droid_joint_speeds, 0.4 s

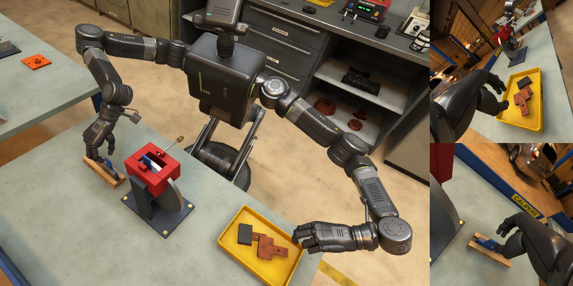R joints 121 44 -104 110 -115 75 -100, 567 -171 133, 1 0 -100, 99 -15 1, 21, tips 15 29 124, 23 65 125, 6 65 125, -10 40 66, -21 39 60. L joints 80 74 -53 54 135 -95 -83, 495 507 141, 14 -34 -93, -35 86 -37, 21, tips 15 -29 124, 24 -65 125, 6 -65 125, -10 -40 66, -21 -39 60. Torso joints 149. Base. Camera 882 351 828, -62 -25 -74, -48 87 10

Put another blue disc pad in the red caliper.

[-0.04, -0.01, -0.13, 0.04, -0.12, -0.10, 0.11, 0.78, 0.000, 0.000, 0.000, 0.000, 0.000, 0.000, 0.000, 0.000, 0.000, 0.000, 0.000, 0.000, 0.000, 0.000, 0.000, 0.00, 0.00, 0.00, 0.00, 0.00, 0.00, 0.00, 0.79, 0.000, 0.000, 0.000, 0.000, 0.000, 0.000, 0.000, 0.000, 0.000, 0.000, 0.000, 0.000, 0.000, 0.000, 0.000, -0.001, 0.000, 0.000, 0.000]
